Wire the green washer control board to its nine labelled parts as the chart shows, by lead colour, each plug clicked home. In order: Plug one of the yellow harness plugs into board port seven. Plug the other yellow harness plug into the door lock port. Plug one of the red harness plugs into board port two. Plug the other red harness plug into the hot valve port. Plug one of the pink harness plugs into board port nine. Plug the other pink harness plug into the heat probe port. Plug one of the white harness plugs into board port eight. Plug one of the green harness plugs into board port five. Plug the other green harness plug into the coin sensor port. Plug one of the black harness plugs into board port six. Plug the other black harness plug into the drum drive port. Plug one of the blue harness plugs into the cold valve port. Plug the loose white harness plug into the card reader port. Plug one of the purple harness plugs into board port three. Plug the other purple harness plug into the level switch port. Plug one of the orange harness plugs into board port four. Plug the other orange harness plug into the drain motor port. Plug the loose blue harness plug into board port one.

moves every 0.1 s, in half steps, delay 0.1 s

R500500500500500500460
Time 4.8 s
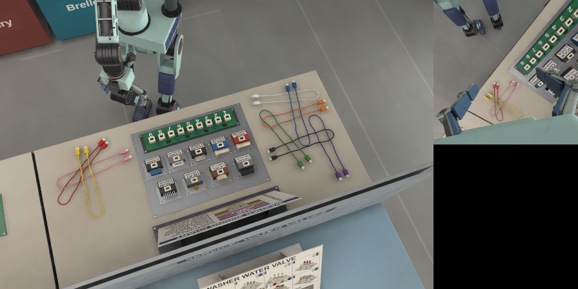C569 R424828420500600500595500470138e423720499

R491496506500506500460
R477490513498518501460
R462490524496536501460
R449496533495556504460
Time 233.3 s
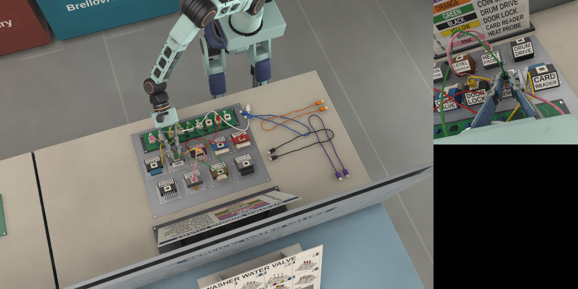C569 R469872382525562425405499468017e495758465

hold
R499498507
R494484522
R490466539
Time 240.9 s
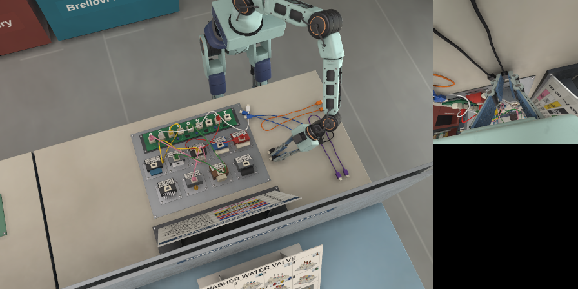C569 R575882382440576478535501406015e603773464

R500478500
R501454502
R504428505500502496500
R505410507503504492500
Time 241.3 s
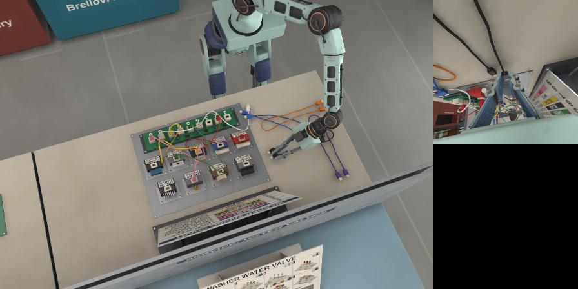C569 R576876382440577477535500406015e602769465

R507390508508508482500
R508382514510512472500
R511378517512516465500
R515380522512518459500
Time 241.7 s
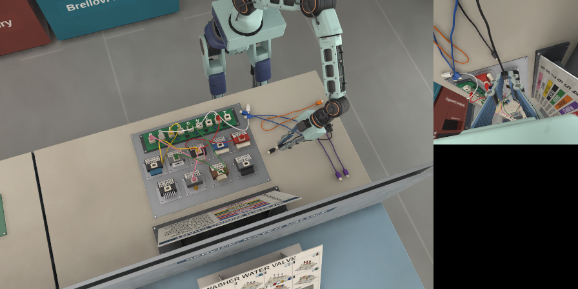C569 R577852384452586485529500404015e592752469

R516380524511520452500
R516380528512522448500
R519380531510524444500
R520382533507524441500
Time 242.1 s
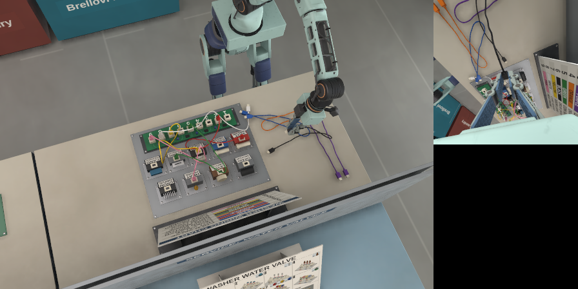C569 R581826390484599497514499401015e574737475

R518384534505524442500
R519384536502524441500
R519386536500522442500
R519384536499522442500
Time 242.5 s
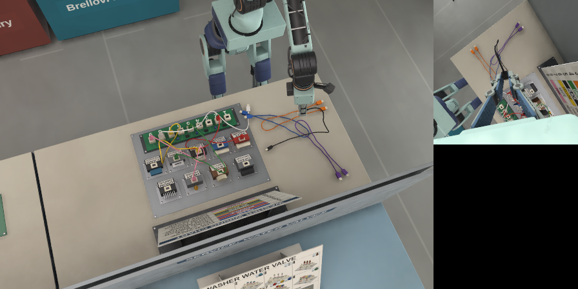C569 R584800398526596498496499400015e558726485

R518386534496522446500
R519386531493520449500
R516386528493518455500
R514386525493516460500
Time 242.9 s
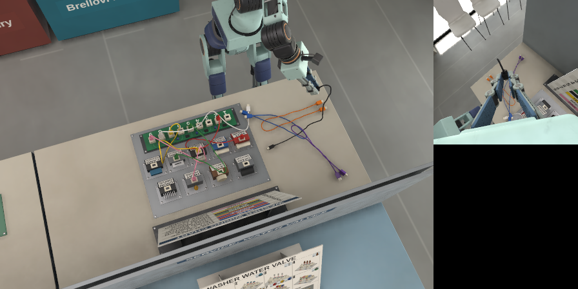C569 R588776405560579487480499402015e548720501

R510394520494510470500
R507406512496506480500
R505422507498504490500
R503438503
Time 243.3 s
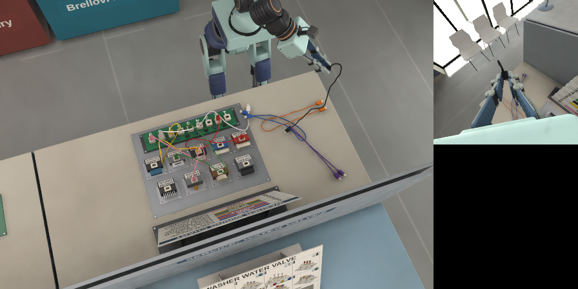C569 R590754409573565479472500404015e544718511

R503452501499500498500
R503466501
R500482500
hold
